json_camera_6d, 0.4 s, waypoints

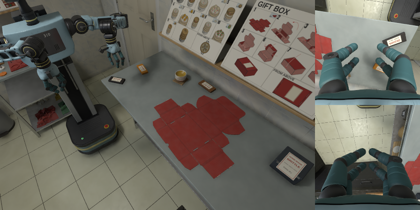R -482 -84 897, 6 66 75, 84 -43 32, 5, tips 19 -11 131, 19 10 131, -19 10 131, -19 -10 131. L -250 -260 1148, 10 75 65, -69 -42 59, 40, tips 19 28 131, 19 -28 131, -19 -28 131, -19 28 131. Base. Camera 1703, -6 -66 -75
{"right": {"position": [-0.482, -0.084, 0.897], "rotation": [-0.534, -0.612, 0.584, 0.844, -0.432, 0.318], "gripper": 0.005, "thumb": [0.019, -0.011, 0.131], "index": [0.019, 0.010, 0.131], "middle": [-0.019, 0.010, 0.131], "ring": [-0.019, -0.010, 0.131]}, "left": {"position": [-0.250, -0.260, 1.148], "rotation": [-0.717, 0.509, -0.476, -0.689, -0.416, 0.594], "gripper": 0.040, "thumb": [0.019, 0.028, 0.131], "index": [0.019, -0.028, 0.131], "middle": [-0.019, -0.028, 0.131], "ring": [-0.019, 0.028, 0.131]}, "base": [0.000, 0.000, 0.000]}

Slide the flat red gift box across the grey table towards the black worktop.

{"right": {"position": [-0.482, -0.084, 0.897], "rotation": [-0.534, -0.611, 0.584, 0.844, -0.433, 0.317], "gripper": 0.005, "thumb": [0.019, -0.010, 0.132], "index": [0.019, 0.010, 0.131], "middle": [-0.019, 0.010, 0.131], "ring": [-0.019, -0.010, 0.131]}, "left": {"position": [-0.280, -0.210, 1.131], "rotation": [-0.985, 0.061, 0.162, 0.095, -0.591, 0.801], "gripper": 0.040, "thumb": [0.019, 0.028, 0.131], "index": [0.019, -0.028, 0.132], "middle": [-0.019, -0.028, 0.132], "ring": [-0.019, 0.028, 0.132]}, "base": [0.000, 0.000, 0.000]}
